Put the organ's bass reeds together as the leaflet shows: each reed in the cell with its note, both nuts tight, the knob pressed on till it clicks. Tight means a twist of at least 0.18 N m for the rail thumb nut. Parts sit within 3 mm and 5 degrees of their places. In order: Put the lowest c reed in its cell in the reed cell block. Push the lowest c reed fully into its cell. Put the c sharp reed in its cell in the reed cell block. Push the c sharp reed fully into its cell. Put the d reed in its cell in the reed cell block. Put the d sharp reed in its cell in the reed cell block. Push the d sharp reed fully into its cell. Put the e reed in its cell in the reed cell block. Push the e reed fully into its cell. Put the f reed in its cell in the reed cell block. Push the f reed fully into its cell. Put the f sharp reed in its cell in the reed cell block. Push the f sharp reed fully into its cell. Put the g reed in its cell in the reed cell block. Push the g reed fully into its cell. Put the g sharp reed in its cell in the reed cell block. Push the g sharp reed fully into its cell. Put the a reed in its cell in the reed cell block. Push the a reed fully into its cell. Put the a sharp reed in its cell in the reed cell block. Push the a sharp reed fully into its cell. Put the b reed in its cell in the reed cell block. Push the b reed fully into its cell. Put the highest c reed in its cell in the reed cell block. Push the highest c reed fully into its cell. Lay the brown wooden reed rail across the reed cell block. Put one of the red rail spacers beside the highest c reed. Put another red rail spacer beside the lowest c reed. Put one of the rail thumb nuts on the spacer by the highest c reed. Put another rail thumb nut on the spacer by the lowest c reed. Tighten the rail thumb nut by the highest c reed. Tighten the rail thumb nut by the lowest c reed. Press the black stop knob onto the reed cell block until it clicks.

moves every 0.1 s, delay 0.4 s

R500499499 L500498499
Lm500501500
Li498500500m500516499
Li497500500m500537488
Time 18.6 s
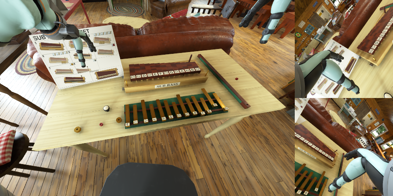C554 R573531328500600500504500600080t513490603i518589604m503590605e624519260 L446556338500600500495500400081t513510603i518411604m503410605e386539278

Li496500500m501547468
Li497500500m502536463
Li498500500m501517473
hold
Lm500502494
Lm500500496
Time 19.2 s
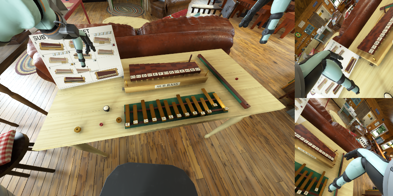C554 R573531328500600500504500600080t513490603i518589604m503590605e624519260 L446556338500600500495500400065t513510603i514411604m504454585e386539278

R500495498 L500496498e500496499
R500489497501500500500e499490498 L500490497m500499498e500485496
R500482496e498481495 L500482497501500500500e500476493
R500476496e497476495 L500475497e501471493
R499472497e495474497 L499472497e502470494
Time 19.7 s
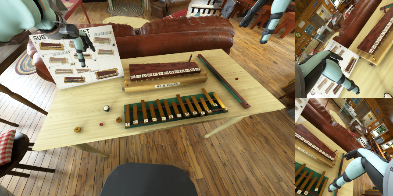C554 R573531328500600500504500600080t513490603i518589604m503590605e624519260 L447556338500600500495500400061t513511603i513411604m505464564e386539278

R499476499e496476498 L500475499e503474496
R500479500e497477497 L500478500e503477497
R501478500e497476496 L500478500e503476496
R500480499e497479497 L500481499e502479496
R499483499e498482498 L500482499e502482497
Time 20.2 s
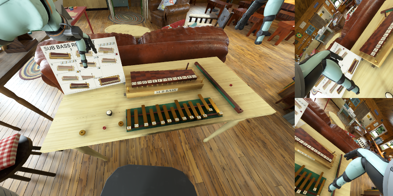C551 R573530332500600501504499600080t513490603i518589604m503590605e623519264 L447555343500600501495501400061t513511603i513411604m505463562e386536280

R500481500e498481499 L500481499e502481498
R500479500e498478498 L500480499e503478497
R500479499e497476497 L500479499e503477497
R500481499e497478498 L500481500e503479498
R500484500500500500500e498480499 L500484500e502481498
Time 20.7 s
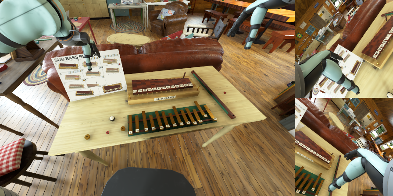C549 R573532339500600500504500600080t513490603i518589604m503590605e622519267 L447557349500600500495500400061t513511603i513411604m505463562e387536284

R500490501e499484499 L500490500e502484498
Re499492500 L500496500500500500500
R500500499
hold
L500497499500500500500
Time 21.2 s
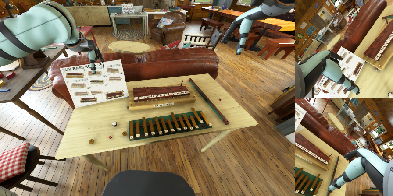C546 R574535345500600500505500600080t513490603i518589604m503590605e621520271 L447560355500600500495500400061t513511603i513411604m505463562e389537287

hold
R500497498 B500499500
B501494502
B503484506
B506473511
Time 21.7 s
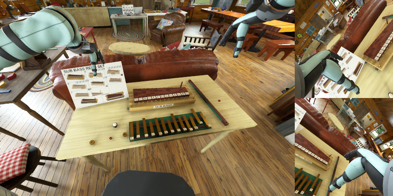C546 R574537345500600500504500600080t513490603i518589604m503590605e621519270 L447562355500600500495500400061t513511603i513411604m505463562e389536287

B508464514
B510455517
B512448520
B513442522
B514438523
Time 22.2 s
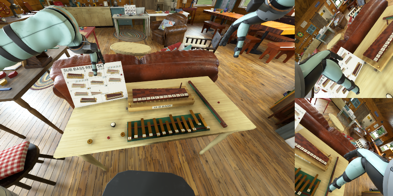C546 R575536345501600500504500600080t513490603i518589604m503590605e622519270 L448562355500600500495500400061t513511603i513411604m505463562e390536288

B515437524
B515437524
B514438523
B513442522
B512448520
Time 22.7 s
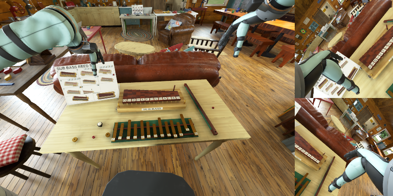C546 R574536345500600500504500600080t513490603i518589604m503590605e618519269 L447562355500600500495500400061t513511603i513411604m505463562e386536288

B510454517
B508463514
B506472511
B504482507
hold
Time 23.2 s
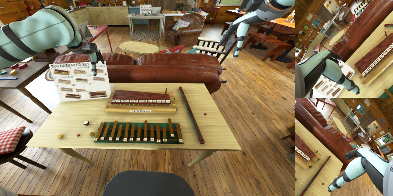C546 R573537345500600500504500600080t513490603i518589604m503590605e617519269 L447561355499600500495500400061t513511603i513411604m505463562e385536287

hold
hold
hold
hold
hold
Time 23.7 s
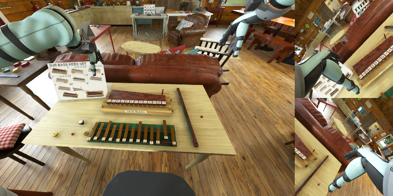C546 R573537345500600500504500600080t513490603i518589604m503590605e619519271 L446562355499600500495500400061t513511603i513411604m505463562e387536286

R517499495500504500500 L509510492501500500500t500495501i500505501
R530499490500509500500 L514523483502499500500t500491500i500510498
R539498486500512500500 L518531477503499500500t500489495i500511495
R546498484500514500500 L521537474504499500500t500487489i500512488
R549499484500515500500 L523539473504499500500t500488487i500511488
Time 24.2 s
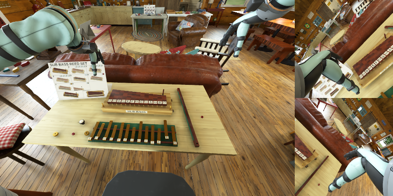C546 R574537345500600500505500600080t513490603i518589604m503590605e621519271 L448562355500600500495500400061t513510603i513411604m505463562e389536287

R550499485500515499500 L524539473503499500500t500489491i500510492
R550499486500515499500 L523540474503499500500t501489495i501510497
R548499486500515500500 L523540474503498499500t501490498i500505499
R541498487499513500500 L523539474503498499500t500495499i500505500
R532498489499510499500 L522539474503499500500i500504500
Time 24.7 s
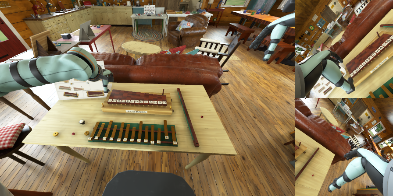C546 R599537338499600501530500595080t513490603i518589604m503590605e628520258 L459582343499600507497507400032t513492593i513431593m505463562e388542288

R518498493500506499500 L522540473503499500500
L522540473503499500500
L522539474504499500500t501499500i500501500
L522540474504499500500t501497499i501505498m500500499
L521541474503499500500t500499500i500500501m501500500
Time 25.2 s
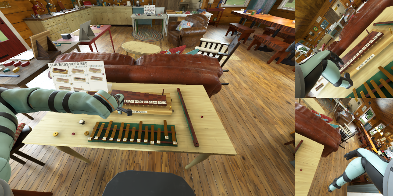C546 R620537333499600500550500586080t513490603i518589604m503590605e631522247 L471603330499599512500512401018t513482590i514440591m505463562e396556296

L520542476503499500500t500497499i500503499e525549489
L516544481503499500500t500500501i500498501m500500501e517551479
L511546485i500498500e511542477
L505541491501500499500e507523487
L500532497e505508496
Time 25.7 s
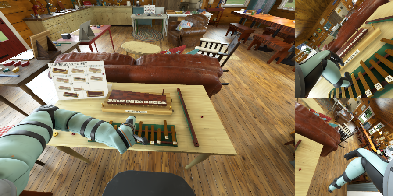C546 R622537332500600500552500585080t513490603i518589604m503590605e631522247 L485628315499598519503519402015t514480590i514443591m505463562e411581300

L498520499e503501500
L499509500500500500500
hold
L499499499
hold
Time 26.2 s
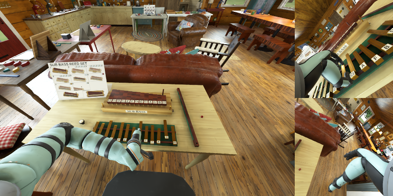C546 R622537332500600500552500585080t513490603i518589604m503590605e631522247 L489650311499598522504522403015t514480591i514441591m505463563e418599292

hold
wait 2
L499498499
R498497498 L498497499
hold
R498497499 L499499499
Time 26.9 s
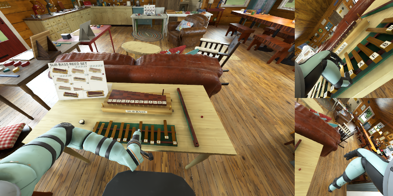C546 R622537332500600500552500585080t513490603i518589604m503590605e631522247 L489652311499598522503522402015t514480591i514441591m505463563e419599292

hold
hold
L499507499
L498515499
L498518499
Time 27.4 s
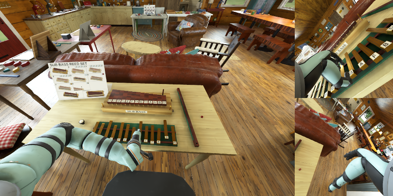C546 R621536332500600500552500585080t513490603i518589604m503590605e631522247 L489651310499598522503522402015t514480591i514441591m505463563e418599292

L499517499
L499510499
hold
hold
Lt500497500i500503500
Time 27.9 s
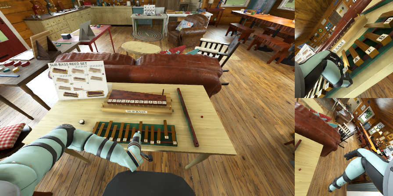C546 R621536332500600500552500585080t513490603i518589604m503590605e631522247 L489658311499598522504522403015t514480591i514441591m505463563e419600291

Lt500495500i500505500
hold
Li501505500
Li501505500
Lt500501500
Lt500503499i500505500
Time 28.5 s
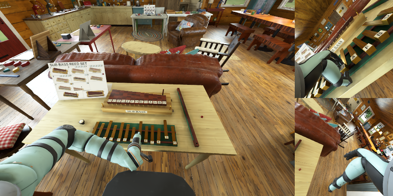C546 R621536332500600500552500585080t513490603i518589604m503590605e631522247 L489660310499598522503522402011t514477591i514444592m505463563e420601291

Lt501500499i500501499
Lt501496498i501503498m500500498
Lt501492498i501505497m500500497
Li501506497
Lt501493497i501507497m500500497
Lt501493497
Lm500500497
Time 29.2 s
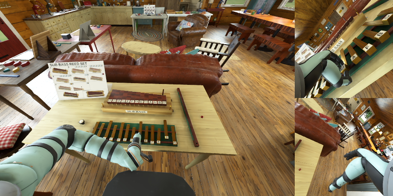C546 R621536332500600500552500585080t513490603i518589604m503590605e631522247 L489660310499598522504522402007t515476590i515449591m505463562e420601291

hold
L499497500
L499488500m500500498
L498476500
L489466502
L477463506m500500498e474479503
L463475512e466468504
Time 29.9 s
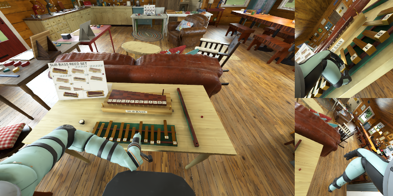C546 R621536332500600500552500585080t513490603i518589604m503590605e631522247 L489660311499598522504522402006t515475590i516450591m505463557e419601291

L453489516e460462501
L449496518e460460495
L448498518e462459490
R499498498 L449498517e466460487
L449498517e469463483
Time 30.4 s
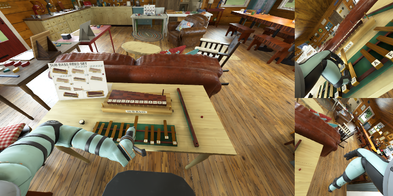C546 R621536332500600500552500585080t513490603i518589604m503590605e631522247 L479645314499598522503522402006t515475590i515450591m505463554e408592292

L449498517e473466481
L450498517e477470480
L454499517e483476482
L461501518e489483487
L475505517e497494496
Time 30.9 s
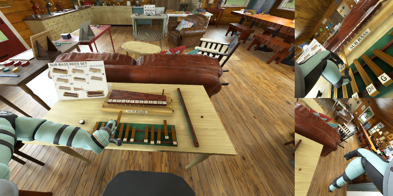C546 R621536332500600500552500585080t513490603i518589604m503590605e631522247 L451645323499598522503522402006t515475590i515449591m505463553e388570285

L489507514
L497505510
L500502505
L501500501
hold
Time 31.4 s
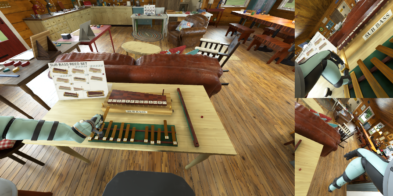C546 R621536332500600500552500585080t513490603i518589604m503590605e632522247 L429646333499598522503522402006t515475590i515449591m505463553e380559278

hold
hold
hold
hold
hold
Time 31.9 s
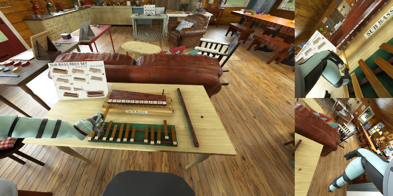C546 R621536332500600500552500585080t513490603i518589604m503590605e631522247 L428649337499598522503522402006t515475590i515449591m505463553e381560279

L501498499
hold
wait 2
L501500504
L502502510501499500500
L501502513
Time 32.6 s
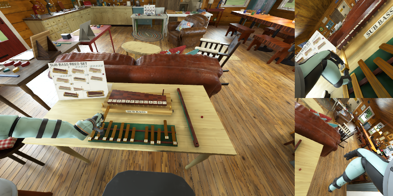C546 R621536332500600500552500585080t513490603i518589604m503590605e632522247 L429649337499598522504522402006t515475590i515449591m505463553e381560279

L501500513
L501499516
L501498520e510500513
L501498528
L502498535
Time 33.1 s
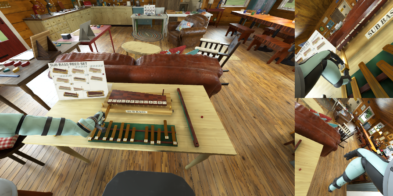C546 R621536332500600500552500585080t513490603i518589604m503590605e631522247 L429650341499598522504522403006t515475590i515449591m505463553e383562281

L502497534501500500500
L501498528t501495498i501506497m500499499
L501497516t500498499i500502499m500499500
L501497505502500500500t500501500i500499500m500501500
L500495500505501500500t500501500m500501501
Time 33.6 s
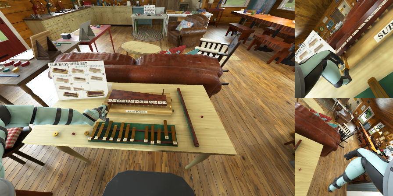C546 R621536332500600500552500585080t513490603i518589604m503590605e631522247 L430650356499598522504522403006t515475590i515449591m505463553e388562288

L500494500509502500500t500502500i500498500e497505496
L501493500512504500500t500503500i500497500
L501494501513504500500t499506500i499493500m500500501
L501494501513504500500t499510501i499488500m500500504
L501494503512504500500t498509500i498489500m500500505
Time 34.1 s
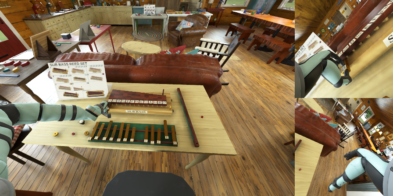C546 R621536332500600500552500585080t513490603i518589604m503590605e631522247 L430649363499597525504525403007t515476591i515448592m505463553e391564290

L501495511508503499500t499505500m500500505
L501497520504501499500m500500505
L501498523
L501498521e512501512
L500498516
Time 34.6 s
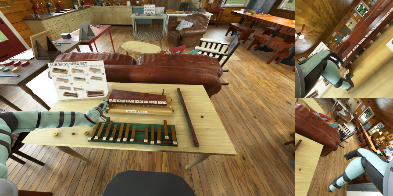C546 R621536332500600500552500585080t513490603i518589604m503590605e631522247 L431646365501589546497546412023t513486591i514437592m505464557e389569286

L500498509
L500497503
L500498502t500498499
hold
hold
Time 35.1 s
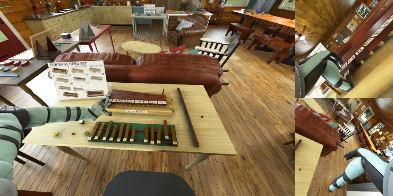C546 R621536332500600500552500585080t513490603i518589604m503590605e631522247 L431646376502587549496549413026t513488591i513434592m505464562e393571290

L500495490
L499493476t500497499
L499494462498500500500e483490485
L501494452496499500500t500498500i500503500e482489483
L503497449494499500500t501496500i501505500e484490484
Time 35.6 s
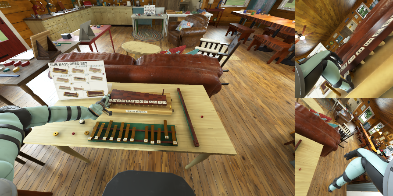C546 R621536332500600500552500585080t513490603i518589604m503590605e631522247 L432646377502587549496549413027t513489591i513434592m505464562e394571292

L505501449492498500500i501505500e488493487
L506503451491498500500i501505500e490495488
L507504451491498500500t500498500i500503500e492497489
L506504450491498500500
L506504450491498500500
